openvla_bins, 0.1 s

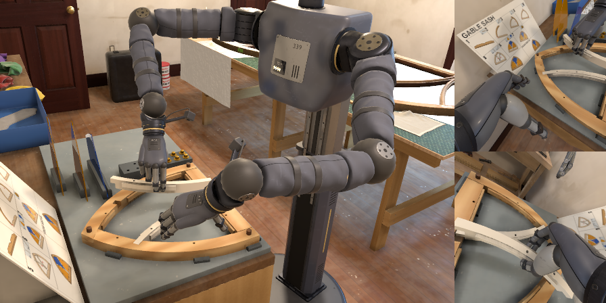R -186 91 1191, -3 88 48, 12 48 -87, 23, tips 16 27 125, 20 65 125, 4 65 124, -9 40 66, -21 39 60. L -67 156 904, 5 64 76, 99 6 -11, 96, tips 15 12 123, 21 -106 124, 4 -106 125, -13 -107 122, -28 -104 102. Base. Camera 761, 3 -88 -47

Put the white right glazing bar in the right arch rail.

128 134 130 128 127 127 22 128 128 128 128 128 128 128 128 128 128 128 128 128 128 128 128 128 128 128 128 128 255 128 128 128 128 128 128 128 128 128 128 128 128 128 128 128 128 128 128
